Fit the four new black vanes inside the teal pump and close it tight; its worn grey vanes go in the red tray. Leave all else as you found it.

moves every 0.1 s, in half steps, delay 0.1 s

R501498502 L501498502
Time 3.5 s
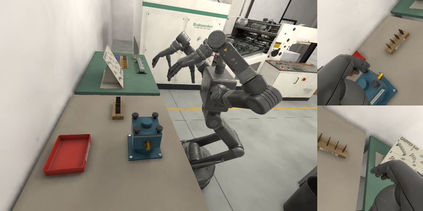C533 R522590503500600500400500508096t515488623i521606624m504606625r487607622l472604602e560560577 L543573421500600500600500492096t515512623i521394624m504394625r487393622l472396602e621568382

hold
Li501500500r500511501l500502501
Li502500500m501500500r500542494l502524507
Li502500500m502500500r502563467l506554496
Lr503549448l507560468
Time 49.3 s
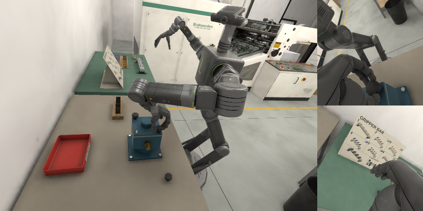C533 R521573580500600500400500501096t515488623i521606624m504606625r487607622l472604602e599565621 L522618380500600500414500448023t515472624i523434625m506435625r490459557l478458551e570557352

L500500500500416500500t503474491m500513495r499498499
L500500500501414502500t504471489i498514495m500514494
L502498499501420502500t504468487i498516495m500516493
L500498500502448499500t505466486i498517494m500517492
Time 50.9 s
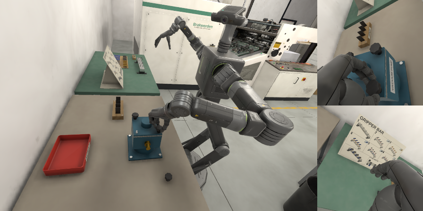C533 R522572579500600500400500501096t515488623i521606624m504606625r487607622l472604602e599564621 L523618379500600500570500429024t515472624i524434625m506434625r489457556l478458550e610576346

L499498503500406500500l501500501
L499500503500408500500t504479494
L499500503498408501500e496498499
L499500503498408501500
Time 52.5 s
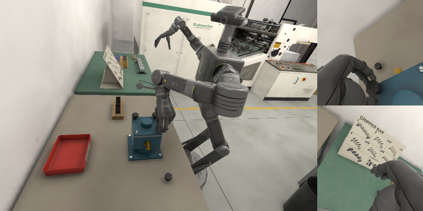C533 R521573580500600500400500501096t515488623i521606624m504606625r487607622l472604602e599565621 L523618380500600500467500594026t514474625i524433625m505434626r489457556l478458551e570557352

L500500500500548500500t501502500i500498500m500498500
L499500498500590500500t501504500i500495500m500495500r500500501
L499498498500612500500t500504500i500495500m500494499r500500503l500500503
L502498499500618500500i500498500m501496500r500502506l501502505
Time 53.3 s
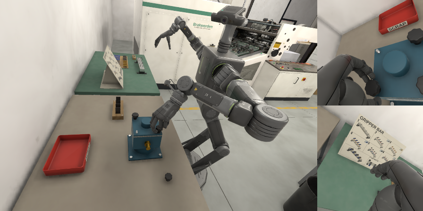C533 R522572579500600500400500501096t515488623i521606624m504606625r487607622l472604602e599565621 L523618380501600500583500555037t515479624i524428625m506427625r490459563l479461557e603571345

L497500497500596500500r500500502
L497500499501592502500r500500502
L497498499503588501500
L497498499502588499500e496504499
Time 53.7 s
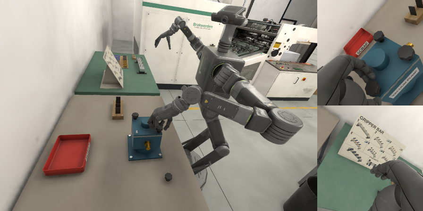C533 R522572580500600500400500501096t515488623i521606624m504606625r487607622l472604602e599564621 L523618380500600499599500488037t515479624i524428625m506427625r490460566l478461559e618574347

L497500499502590499500
L497500499501592502500
L497498499501600502500
L498500501500610500500
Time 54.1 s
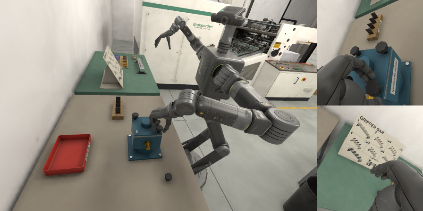C533 R522572579500600500400500501096t515488623i521606624m504606625r487607622l472604602e599565621 L523618379500600500570500428037t515479624i524428625m506427625r490460566l478461559e615574346

L497500503500614500500
L497500503500618500500
L496498501500620500500e390464511
L498498501500618500500
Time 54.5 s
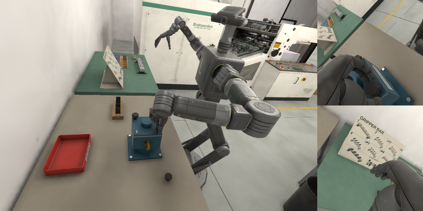C533 R521572579500600500400500501096t515488623i521606624m504606625r487607622l472604602e599565621 L523618379499600501492500400037t515479624i524428625m506427625r490460566l478461559e595568345

L498498501498620501500e398468524
L500502500497618499500t500498500i500502500m500502500
L500498500497620499500t500495500i500505500m500505500e423476528
L501500502498614501500i500505500m500505500
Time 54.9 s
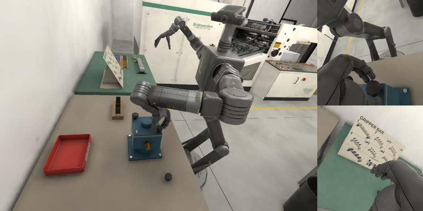C533 R521573580500600500400500501096t515488623i521606624m504606625r487607622l472604602e599564621 L522618379500600501417500444034t515478624i524429625m506429625r490460566l478461559e574562350

L500498500498580501500t500495500i500505500m500505500
Lt499495500i500505500m500505500
L500500500500506500500t499499500i500502500m500501500
Lt500490497i499505498m500504498r500500498l501500499
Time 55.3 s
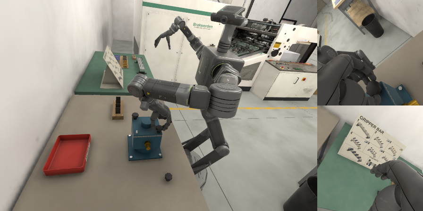C533 R521573580500600500400500501096t515488623i521606624m504606625r487607622l472604602e599565621 L523618380500600500401500487026t516475625i524433626m506434626r490460566l478461559e567559353

L499500498500496500500t501482494i499508497m500508496r500500497l501500497
L499500498500460500500t501478493i499510497m500510496
L500498500500414500500i499510497r500500497l501500497
L500498500500388500500t502479494i498511497r500500497e556508478
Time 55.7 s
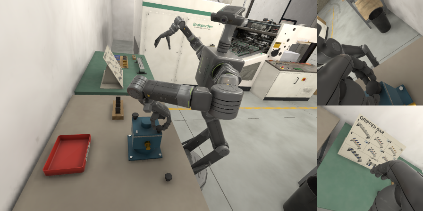C533 R521573580500600500400500501096t515488623i521606624m504606625r487607622l472604602e599565621 L522618380500600500406500467024t515473624i524434625m507434625r490460563l479461557e568560352

L500498500500382500500m499510496l500500498
L500498500500380500500t503479494r500500497l500500498
L500498500500382500500
L500498500500382500500r500499497l500499498
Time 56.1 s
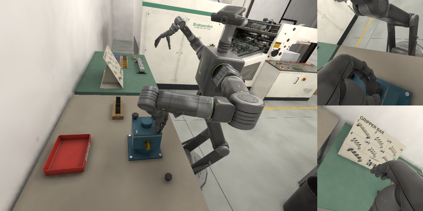C533 R521572579500600500400500501096t515488623i521606624m504606625r487607622l472604602e599565621 L522618379500600500466500406024t515473624i524434625m506434625r490460560l479461554e582563347

L500500500500382500500
L500500500501382502500e609538501
L501498502501388502500r500499499l500499499
L499500503500394500500e579530511
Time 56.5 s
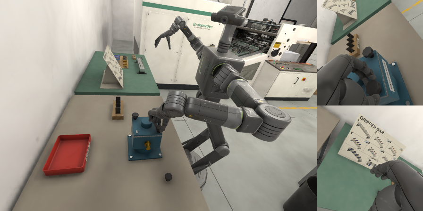C533 R522573580500600500400500501096t515488623i521606624m504606625r487607622l472604602e599565621 L523618379500600500550500414024t515473624i524434625m506434625r490459558l478460552e605571345

L498500501500402500500
L498498501500406500500r500499499l500499499
L498498501500410500500e523502505
L498500501500412500500
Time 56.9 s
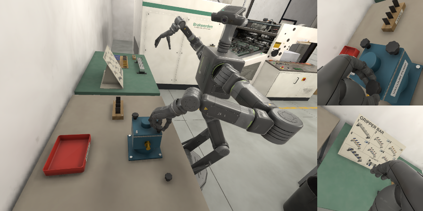C533 R522572580500600500400500501096t515488623i521606624m504606625r487607622l472604602e599564621 L523618379500600500595500469024t515472624i524434625m506434625r490458557l478458551e618574347

L498500501500412500500
L498500501499410498500
L498500501499408498500
L498500501500400500500
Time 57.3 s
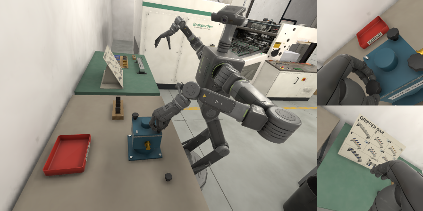C533 R522572580500600500400500501096t515488623i521606624m504606625r487607622l472604602e599564621 L523618380500600500594500533024t515472624i524434625m506434625r490458556l478458551e615573347

L498500501500396500500
L498500501499390498500
L497500499499384496500e363464518
L497500499499382496500
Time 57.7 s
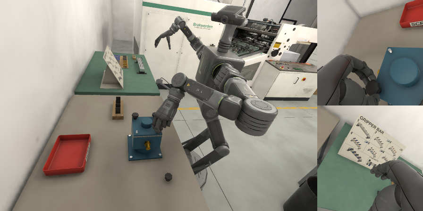C533 R522572580500600500400500501096t515488623i521606624m504606625r487607622l472604602e599564621 L523618380499600500543500590024t515472624i524434625m506434625r490458556l478458551e592567345

L498500501499380496500t504480494r499499499e393456532
L500498500499406496500t502490498i499505499m500505499r500499500e425452530
L499498498499450498500t500501500i500499500m500501500r500501500
Lm500499500r500501500
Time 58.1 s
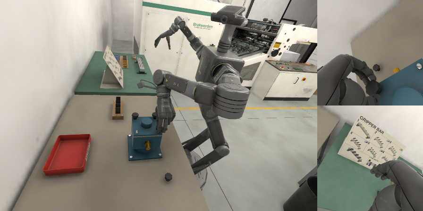C533 R521573580500600500400500501096t515488623i521606624m504606625r487607622l472604602e599564621 L522618380500600500471500596025t515473624i524434625m506434625r490457556l478458551e571558351

L500498500501504497500t501501500i500498500m500498500
L500500500501538497500t501501500i500498500m500498500
L499500498500582500500t501503500i500497500m500497500
L502500499500610500500t500504500i500496500m500495500r500500503l500501501
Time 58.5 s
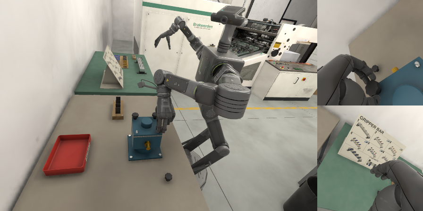C533 R521573580500600500400500501096t515488623i521606624m504606625r487607622l472604602e599565621 L522618380500600500487500599029t515475624i524431625m506431626r490458556l478458551e572558351

L502498499500618500500m500497500r500501503l501502505
L502498499500616500500r500501507l501502504
L500500500500614500500l501501506
L500500500501606502500r500500503
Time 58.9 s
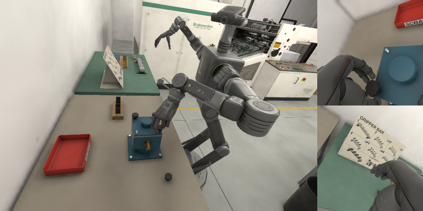C533 R522572580500600500400500501096t515488623i521606624m504606625r487607622l472604602e599565621 L523618380501600500567499575036t515479624i524428625m506427626r490460561l478460555e594567345

L499498498501602502500r500500502l500501504e608528510
L497498499501598502500r500500502l500500502
L497498499501592502500r500500502l500500501e550512512
L497498499501588502500
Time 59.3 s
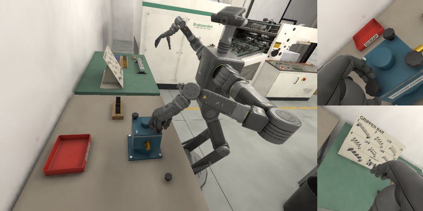C533 R522573580500600500400500501096t515488623i521606624m504606625r487607622l472604602e599565621 L523618380501600499600500509037t515479624i524427625m506427626r490460565l478461559e616574347

L496500499502588499500r500500501
L497500499502590499500e482502497
L496498499501590502500
L497498499501596502500
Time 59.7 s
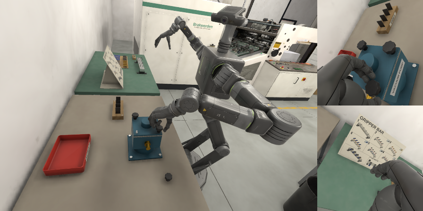C533 R522572579500600500400500501096t515488623i521606624m504606625r487607622l472604602e599565621 L523618379500600500584500446037t515479624i524427625m506427626r490460566l478461560e617575347

L498502501500608500500
L499500503500614500500
L497500503500616500500
L496498501500618500500
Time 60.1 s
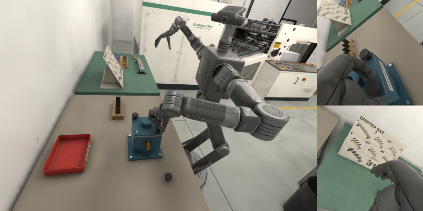C533 R522572579500600500400500501096t515488623i521606624m504606625r487607622l472604602e599565621 L523618379500600500520500402037t515479624i524427625m506427626r490460566l478461560e603570345

L498498501500620500500
L498498501500620500500e396468522
L499500503498618501500
L498498501498620501500t500495500i500505500m500505500e420476527
